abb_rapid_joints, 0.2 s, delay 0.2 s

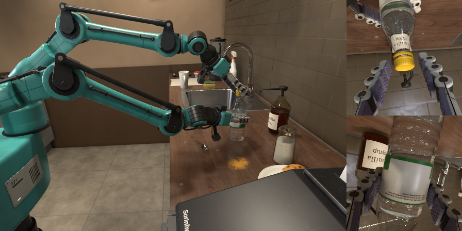R joints -17 77 121 48 25 -52, 920 188 98, 76 58 -29, -60 80 0, 62. L joints -4 54 101 -19 50 28, 907 182 221, 66 20 -73, -30 95 -1, 45. Torso joints 229. Camera 643 -646 447, 0 93 -36, 100 -2 -4
T_ROB_R: MoveAbsJ [-17.5,77.3,121.1,48.4,25.4,-51.6], vmax, fine, tool0;
T_ROB_R: g_MoveTo 62.0;
T_ROB_L: MoveAbsJ [-3.9,53.9,101.2,-18.8,49.9,28.3], vmax, fine, tool0;
T_ROB_L: g_MoveTo 45.4;
Set_torso [228.9];

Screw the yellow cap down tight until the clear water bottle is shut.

T_ROB_R: MoveAbsJ [-17.5,77.1,121.2,48.4,25.4,-51.5], vmax, fine, tool0;
T_ROB_R: g_MoveTo 52.4;
T_ROB_L: MoveAbsJ [-8.6,62.3,93.5,-35.9,60.5,55.9], vmax, fine, tool0;
